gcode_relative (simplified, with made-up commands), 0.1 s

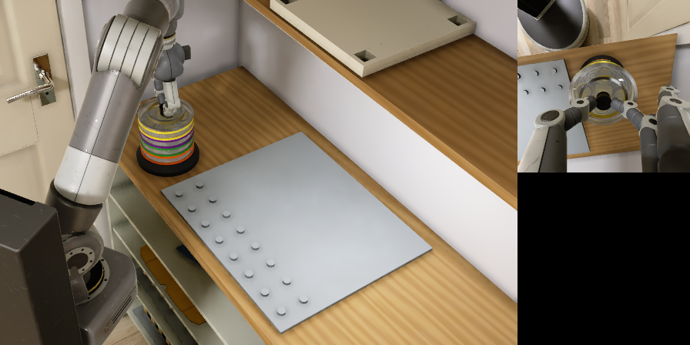R 576 78 167, 2 2 -100, 67 74 3, 22, tips 0 -24 175, 30 103 173, 0 22 177, -30 96 176. Base. Camera -702 -698 1283, 69 28 -67, 41 -91 4

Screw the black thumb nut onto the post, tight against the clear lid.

G91 G1 X-0.1 Y0.0 Z-0.5 A0.0 B0.0 C-10.7 S7.3
